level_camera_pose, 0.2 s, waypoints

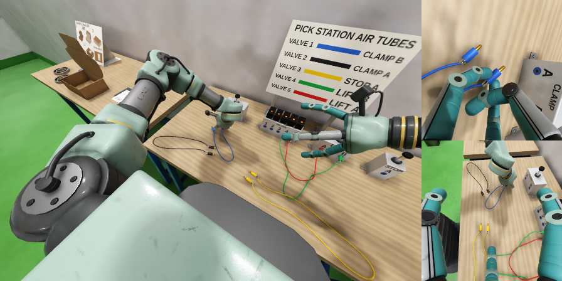R 246 290 253, -63 58 51, 77 40 50, 142, tips 0 -82 147, 71 41 147, -71 41 147. L 56 563 555, -10 84 53, -21 -54 82, 19, tips 0 -28 102, 12 -1 146, -12 -1 145. Base. Head 33 52. Camera 608, 0 79 61, 100 0 0
R561573313437558551577540550142t500500500i500500500m500500500 L514641389490584553479446582019t500500500i500500500m500500500 B500500500 E500500

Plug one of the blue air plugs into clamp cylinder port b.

L517633388502584553492447584004i484501493m516501493
